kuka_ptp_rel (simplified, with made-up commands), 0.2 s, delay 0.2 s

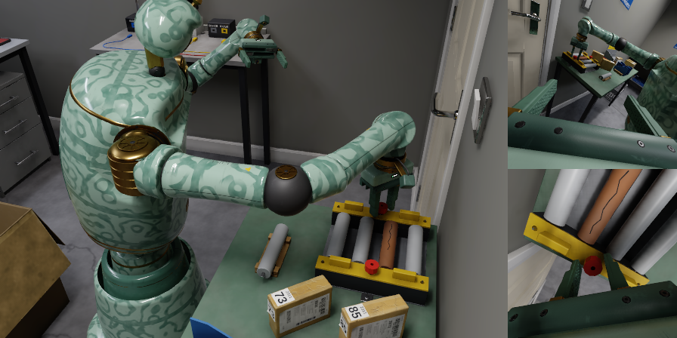R joints 106 26 -85 67 -130 115 68, 652 -187 70, 1 0 -100, -91 -41 -1, 37. L joints 8 57 40 115 -72 99 -70, 409 331 237, 25 -95 -17, -95 -28 17, 110. Torso joints 182. Base. Camera 358 -1017 760, 0 83 -56, 100 -3 -4

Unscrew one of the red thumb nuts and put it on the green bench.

R: PTP_REL {A1 -0.47, A2 -0.17, A3 0.75, A4 -0.17, A5 -0.92, A6 0.64, A7 6.70}
R: GRIP(0.4)
L: PTP_REL {A1 0.05, A2 0.04, A3 -0.11, A4 -0.07, A5 0.01, A6 -0.03, A7 -0.03}
